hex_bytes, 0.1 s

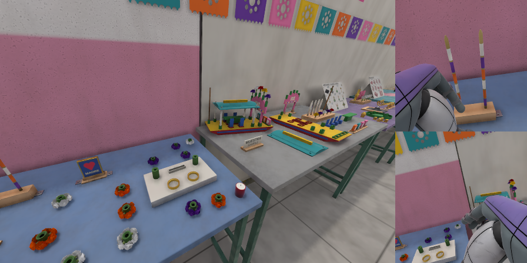R 344 39 136, -77 63 9, -5 -21 98, 96, tips 15 -12 123, 21 106 124, 4 106 125, -13 107 122. L -626 275 231, 25 90 35, 66 11 -75, 17, tips 15 -23 125, 15 -67 126, 6 -43 74, -10 -40 66. Base. Head -6 26. Camera 448, 0 43 90, 100 0 0

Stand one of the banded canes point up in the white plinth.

8008008008008008000008008008008008008008008008008008008007BB71584A84887E743EB88017EE800800800800800800800800800800800800800800800
